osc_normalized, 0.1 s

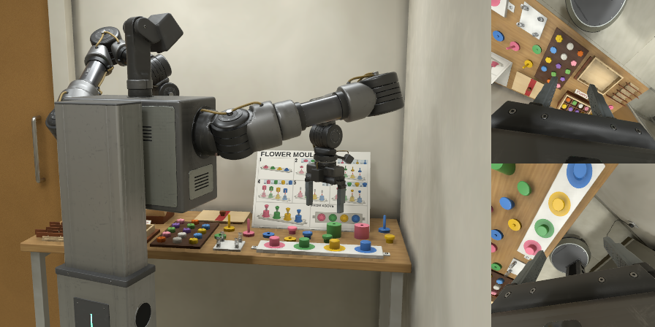R 420 -379 171, 0 0 -100, -41 -91 0, 110. L 358 130 293, 9 6 -99, -58 81 0, 57. Base. Camera -1122 -853 574, 89 42 -17, 43 -90 -1

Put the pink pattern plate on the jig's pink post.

[0.000, 0.000, 0.000, 0.000, 0.000, 0.000, -1.00, 0.027, 0.132, 0.004, 0.013, -0.015, 0.112, -0.04, 0.000, 0.000, 0.000]
